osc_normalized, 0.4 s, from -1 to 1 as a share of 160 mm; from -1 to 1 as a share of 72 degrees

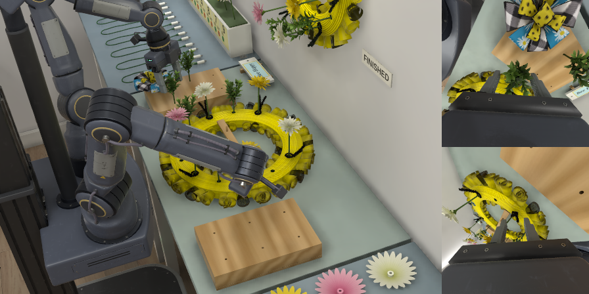R 409 -269 104, 19 64 -74, -73 -41 -54, 37. L 341 226 124, 8 -11 -99, 80 60 0, 66. Base. Camera 59 -1426 1136, 19 77 -61, 94 -31 -10

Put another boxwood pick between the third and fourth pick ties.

[0.000, 0.000, 0.000, 0.000, 0.000, 0.000, 0.34, -0.002, -0.001, -0.002, 0.000, 0.002, 0.000, 0.15, 0.000, 0.000, 0.000]
